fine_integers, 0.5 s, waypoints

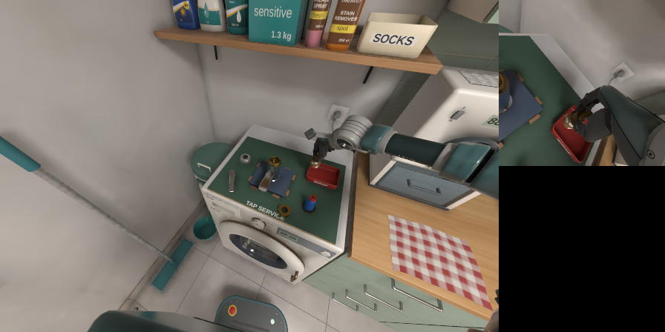R 641 -161 135, 0 0 -100, 100 8 0, 16, tips 15 32 124, 24 63 125, 6 63 125, -10 42 56, -22 41 51. Base. Head 12 48. Camera 131 12 602, 65 14 -75, 20 -98 0
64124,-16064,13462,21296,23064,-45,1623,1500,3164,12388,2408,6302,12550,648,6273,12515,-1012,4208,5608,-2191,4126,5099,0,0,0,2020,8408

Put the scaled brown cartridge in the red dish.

65639,-21470,10862,21249,22979,-116,181,1887,6086,11168,2083,4662,11993,566,4815,11852,-969,4093,5702,-2069,3946,5242,34,38,-4,1955,8388
